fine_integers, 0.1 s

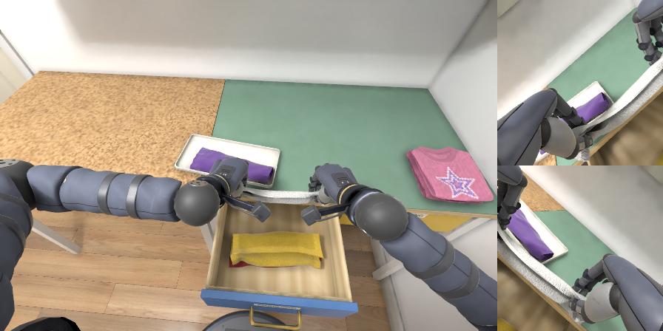R 453 -131 895, 24 9 -97, 95 21 25, 6, tips 16 33 124, 21 54 126, 5 53 126, -13 47 122, -28 49 109. L 451 52 896, 24 -9 -97, -95 20 -25, 6, tips 16 -29 125, 19 -49 125, 5 -49 126, -12 -47 122, -28 -49 110. Base. Head 5 52. Camera 125 6 1402, 61 5 -79, 9 -100 0
45275,-13076,89491,18718,23347,3325,551,1607,3327,12446,2130,5420,12629,454,5337,12634,-1262,4726,12191,-2759,4924,10929,45112,5194,89551,-18794,23339,-3346,553,1595,-2860,12547,1901,-4933,12517,471,-4893,12630,-1213,-4684,12198,-2772,-4879,10961,0,0,0,863,9064

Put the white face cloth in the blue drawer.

43184,-13779,87593,18735,23336,3250,0,1685,5456,11673,1965,4027,12044,483,4493,12212,-1247,4661,12159,-2763,4946,10926,43073,4832,87642,-18802,23338,-3255,26,1733,-5430,11685,1915,-3659,11968,459,-4184,12222,-1208,-4660,12186,-2767,-4923,10958,-10,0,-3,854,9059
